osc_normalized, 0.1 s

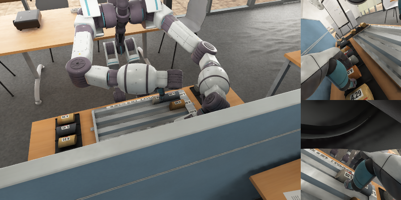R 610 73 69, -10 0 -99, -99 2 10, 50, tips 23 22 153, 30 93 155, 6 92 154. L 904 69 46, 0 -11 -99, 3 99 -11, 41, tips 21 -27 153, 29 -88 155, 5 -89 154. Base. Camera 1406 -232 873, -67 21 -71, 31 95 -1

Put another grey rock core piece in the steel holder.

[0.069, -0.103, 0.038, 0.004, -0.002, -0.153, 0.18, 0.000, 0.000, 0.000, 0.000, -0.007, 0.000, 0.000, 0.000, 0.000, -0.018, 0.011, 0.093, -0.001, 0.000, -0.049, 0.56, -0.006, 0.002, -0.005, 0.000, 0.000, 0.000, 0.000, 0.000, 0.000, 0.000, 0.000, 0.000]
